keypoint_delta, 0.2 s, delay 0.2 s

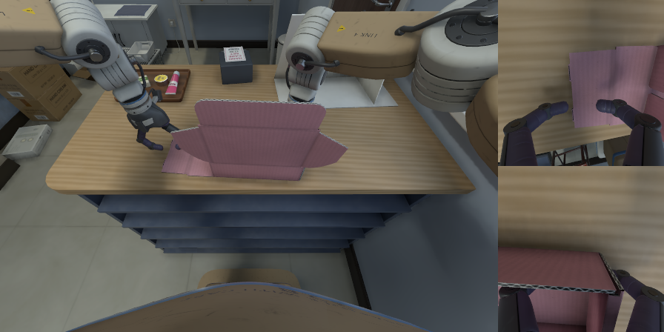R 116 451 393, -3 100 0, 100 3 -4, 47, tips 0 -31 130, 0 33 131. L -222 429 362, 14 99 -1, 99 -14 -5, 38, tips 0 29 131, 0 -25 130. Base. Head 0 54. Camera 1311, 0 82 58, 100 0 0

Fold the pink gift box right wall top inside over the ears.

R500505500507500499498498500t500500502i500497499 L501514503495502501504500500t500498500i500500500 B500500500
